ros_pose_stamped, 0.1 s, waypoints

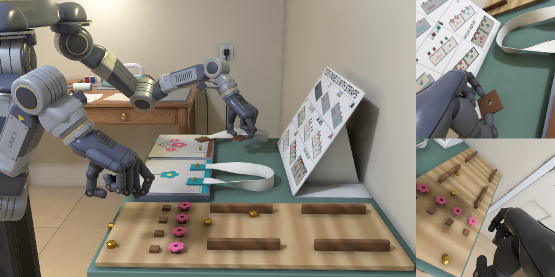R 371 -440 128, 0 0 -100, 100 0 0, 30, tips 16 16 107, 16 78 108, 6 44 74, -10 40 66, -21 39 59. L 605 145 58, 1 0 -100, -75 66 0, 21, tips 17 -22 107, 17 -70 108, 6 -45 63, -10 -43 56, -22 -42 51. Base. Camera 571 -1152 473, -5 95 -30, 100 5 -1
right_pose: {position: {x: 0.3709, y: -0.4399, z: 0.1281}, orientation: {x: 0.708, y: 0.706, z: 0.001, w: 0.001}}
right_gripper: {position: 0.0299}
right_thumb: {thumb_x: 0.0156, thumb_y: 0.0162, thumb_z: 0.1068}
right_index: {index_x: 0.0161, index_y: 0.0782, index_z: 0.1079}
right_middle: {middle_x: 0.0062, middle_y: 0.0439, middle_z: 0.0743}
right_ring: {ring_x: -0.0098, ring_y: 0.0399, ring_z: 0.0657}
right_little: {little_x: -0.0211, little_y: 0.0387, little_z: 0.0592}
left_pose: {position: {x: 0.6047, y: 0.1455, z: 0.0576}, orientation: {x: -0.413, y: 0.911, z: -0.001, w: 0.003}}
left_gripper: {position: 0.0206}
left_thumb: {thumb_x: 0.0166, thumb_y: -0.0216, thumb_z: 0.1072}
left_index: {index_x: 0.0170, index_y: -0.0698, index_z: 0.1078}
left_middle: {middle_x: 0.0063, middle_y: -0.0447, middle_z: 0.0628}
left_ring: {ring_x: -0.0103, ring_y: -0.0429, ring_z: 0.0557}
left_little: {little_x: -0.0218, little_y: -0.0416, little_z: 0.0508}
base: {forward: 0.0000, left: 0.0000, turn_left: 0.000}

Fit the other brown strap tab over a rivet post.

right_pose: {position: {x: 0.3710, y: -0.4400, z: 0.1280}, orientation: {x: 0.705, y: 0.709, z: 0.002, w: 0.002}}
right_gripper: {position: 0.0294}
right_thumb: {thumb_x: 0.0157, thumb_y: 0.0153, thumb_z: 0.1077}
right_index: {index_x: 0.0161, index_y: 0.0783, index_z: 0.1079}
right_middle: {middle_x: 0.0062, middle_y: 0.0439, middle_z: 0.0744}
right_ring: {ring_x: -0.0098, ring_y: 0.0398, ring_z: 0.0652}
right_little: {little_x: -0.0210, little_y: 0.0391, little_z: 0.0584}
left_pose: {position: {x: 0.5778, y: 0.1448, z: 0.0572}, orientation: {x: -0.306, y: 0.952, z: -0.001, w: 0.000}}
left_gripper: {position: 0.0053}
left_thumb: {thumb_x: 0.0165, thumb_y: -0.0266, thumb_z: 0.1056}
left_index: {index_x: 0.0179, index_y: -0.0640, index_z: 0.1058}
left_middle: {middle_x: 0.0063, middle_y: -0.0449, middle_z: 0.0634}
left_ring: {ring_x: -0.0105, ring_y: -0.0432, ring_z: 0.0555}
left_little: {little_x: -0.0214, little_y: -0.0415, little_z: 0.0507}
base: {forward: 0.0000, left: 0.0008, turn_left: 0.000}
